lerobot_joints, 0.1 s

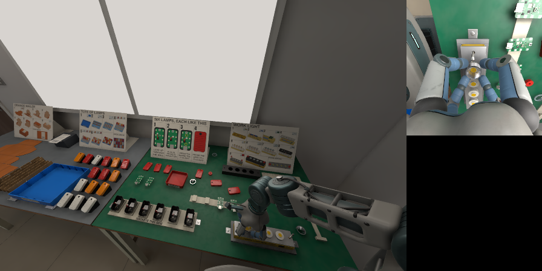R joints 76 -119 1 131 0 48 89, 305 29 69, 0 0 -100, 69 -73 0, 40, tips 0 -30 157, 29 0 158, 0 28 158, -29 0 157. Torso joints 522. Base. Camera 27 177 712, 81 13 -57, 15 -99 0
{"j1.pos": 76.0, "j2.pos": -118.8, "j3.pos": 1.1, "j4.pos": 130.9, "j5.pos": 0.0, "j6.pos": 47.7, "j7.pos": 89.3, "grip.pos": 25, "thumb_x.pos": 0.0, "thumb_y.pos": -30.3, "thumb_z.pos": 157.1, "index_x.pos": 29.1, "index_y.pos": 0.0, "index_z.pos": 157.7, "middle_x.pos": 0.0, "middle_y.pos": 28.2, "middle_z.pos": 157.7, "ring_x.pos": -28.6, "ring_y.pos": 0.0, "ring_z.pos": 157.4, "t1.pos": 522.2, "forward.pos": 0.0, "left.pos": 0.0, "turn_left.pos": 0.0}

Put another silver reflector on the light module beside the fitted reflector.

{"j1.pos": 75.9, "j2.pos": -118.8, "j3.pos": 0.8, "j4.pos": 130.8, "j5.pos": 0.0, "j6.pos": 48.1, "j7.pos": 89.3, "grip.pos": 26, "thumb_x.pos": 0.0, "thumb_y.pos": -29.5, "thumb_z.pos": 157.1, "index_x.pos": 29.8, "index_y.pos": 0.0, "index_z.pos": 157.7, "middle_x.pos": 0.0, "middle_y.pos": 30.8, "middle_z.pos": 157.7, "ring_x.pos": -30.3, "ring_y.pos": 0.0, "ring_z.pos": 157.4, "t1.pos": 522.2, "forward.pos": -0.1, "left.pos": 0.0, "turn_left.pos": 0.0}
